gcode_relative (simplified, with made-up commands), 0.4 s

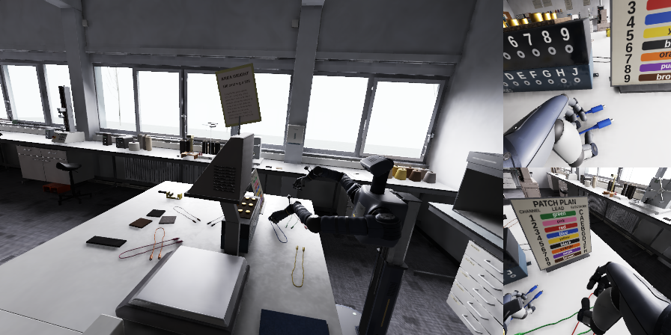R 460 -361 211, 30 37 -88, 64 -76 -10, 7, tips 18 31 107, 18 63 108, 6 43 74, -10 40 66, -22 39 60. L 597 -209 9, 17 -44 -88, -93 -36 0, 11, tips 18 -29 106, 17 -65 108, 6 -43 74, -10 -40 66, -21 -39 60. Base. Camera 594 1213 761, 14 -96 -25, -98 -16 7

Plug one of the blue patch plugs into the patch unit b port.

T1 G91 G1 X0.0 Y0.0 Z0.0 A0.0 B0.0 C0.0 S6.8
T2 G91 G1 X5.9 Y-16.0 Z-12.3 A0.0 B0.0 C0.0 S10.5
